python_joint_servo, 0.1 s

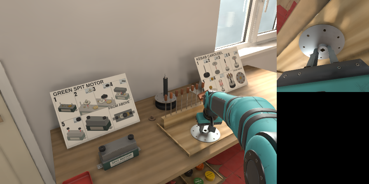R joints 31 -15 130 5 48 -14, 475 -230 28, 29 -10 -95, 33 94 0, 31. Base. Camera -115 295 651, 85 -27 -46, -34 -94 -8
arm.servo_j([0.536, -0.270, 2.264, 0.084, 0.839, -0.247])
arm.gripper.move(0.031)
base.move(0.000, 0.000, 0.000)

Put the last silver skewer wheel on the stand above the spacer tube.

arm.servo_j([0.536, -0.272, 2.258, 0.083, 0.848, -0.247])
arm.gripper.move(0.021)
